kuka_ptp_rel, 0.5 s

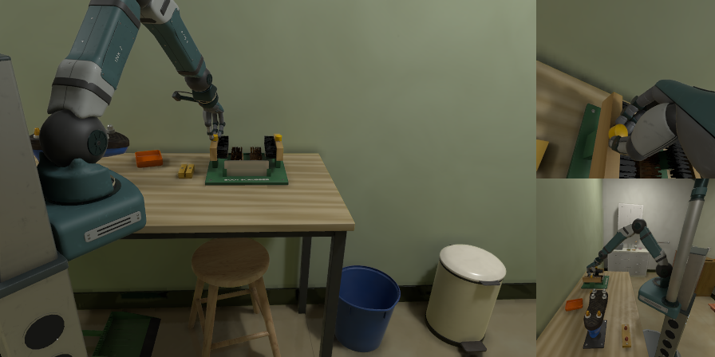R joints -21 31 105 7 0, 610 227 126, 0 0 -100, 93 36 0, 16, tips 15 30 124, 21 62 125, 4 61 125. Torso joints 588. Base. Camera -233 -723 522, 70 59 -40, 65 -76 2

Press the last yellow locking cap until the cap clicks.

PTP_REL {A1 -0.05, A2 -0.40, A3 -0.07, A4 0.45, A5 0.04}
GRIP(13.9)
SET_thumb({thumb_x -1.2, thumb_y -13.8, thumb_z 4.0})
SET_index({index_x 0.6, index_y 10.3, index_z 3.2})
SET_middle({middle_x -0.8, middle_y 6.5, middle_z 2.3})
